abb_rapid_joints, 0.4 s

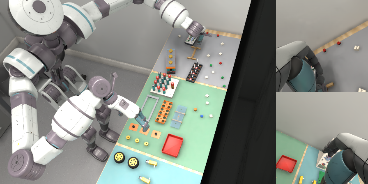R joints 100 48 -66 126 -120 97 -110, 628 -121 408, 0 0 -100, 100 0 0, 119, tips 21 -14 152, 30 130 154, 6 130 155. L joints 59 77 -57 88 47 -91 119, 561 755 79, 0 0 -100, 27 -96 0, 0, tips 24 -45 133, 27 -71 135, 9 -55 90. Torso joints 514. Base. Camera 1128 -562 1558, -40 42 -82, 83 54 -14
T_ROB_R: MoveAbsJ [100.4,47.8,-66.1,125.7,-119.9,97.2,-110.4], vmax, fine, tool0;
T_ROB_R: g_MoveTo 119.0;
T_ROB_R: Set_thumb [21.3,-13.6,151.9];
T_ROB_R: Set_index [30.0,129.6,153.6];
T_ROB_R: Set_middle [5.7,130.2,154.5];
T_ROB_L: MoveAbsJ [58.5,76.7,-57.3,87.7,46.9,-91.3,119.3], vmax, fine, tool0;
T_ROB_L: g_MoveTo 0.0;
T_ROB_L: Set_thumb [23.7,-45.3,133.0];
T_ROB_L: Set_index [27.1,-70.9,135.0];
T_ROB_L: Set_middle [8.9,-54.7,90.4];
Set_torso [514.3];
Set_base [0.0,0.0,0.0];

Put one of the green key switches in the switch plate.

T_ROB_R: MoveAbsJ [100.5,47.8,-66.0,125.7,-119.9,97.1,-110.4], vmax, fine, tool0;
T_ROB_L: MoveAbsJ [64.1,64.9,-56.5,82.5,42.5,-100.6,121.9], vmax, fine, tool0;
T_ROB_L: Set_thumb [23.7,-45.1,132.9];
T_ROB_L: Set_index [27.0,-70.2,134.6];
T_ROB_L: Set_middle [8.9,-54.7,92.2];
